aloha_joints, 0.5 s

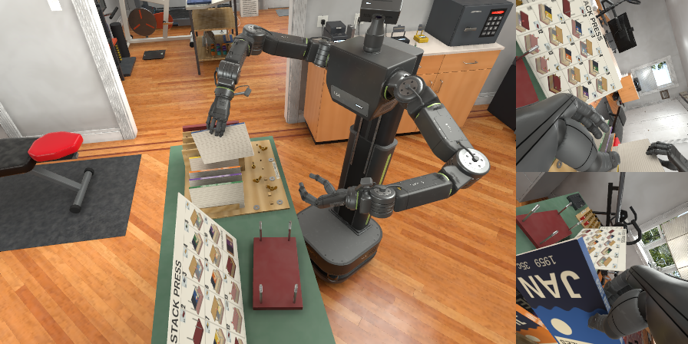R joints 107 33 -104 81 94 -45 -9, 656 -100 298, 29 -11 -95, 58 81 8, 3, tips 12 30 105, 20 46 105, 6 46 105, -11 46 103, -24 42 92. L joints 42 68 -45 93 -28 35 -144, 569 255 294, 8 -98 17, -90 0 43, 26, tips 13 -20 105, 18 -58 106, 3 -58 105, -10 -59 102, -23 -61 92. Torso joints 791. Base. Camera 1044 705 922, -41 -61 -68, -82 57 -2
[0.732, 1.192, -0.787, 1.620, -0.485, 0.613, -2.512, 0.32, 0.013, -0.020, 0.105, 0.018, -0.058, 0.106, 0.003, -0.058, 0.105, -0.010, -0.059, 0.102, -0.023, -0.061, 0.092, 1.875, 0.584, -1.816, 1.419, 1.633, -0.777, -0.158, 0.04, 0.012, 0.030, 0.105, 0.020, 0.046, 0.105, 0.006, 0.046, 0.105, -0.011, 0.046, 0.103, -0.024, 0.042, 0.092, 0.791, 0.000, 0.000, 0.000]

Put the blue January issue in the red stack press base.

[0.733, 1.192, -0.788, 1.621, -0.486, 0.613, -2.511, 0.32, 0.013, -0.019, 0.105, 0.018, -0.058, 0.106, 0.003, -0.058, 0.105, -0.010, -0.060, 0.102, -0.023, -0.061, 0.092, 1.895, 0.457, -1.776, 1.328, 1.825, -0.875, 0.399, 0.00, 0.014, 0.059, 0.090, 0.017, 0.033, 0.098, 0.004, 0.036, 0.099, -0.010, 0.042, 0.101, -0.023, 0.042, 0.092, 0.791, 0.000, 0.000, 0.001]
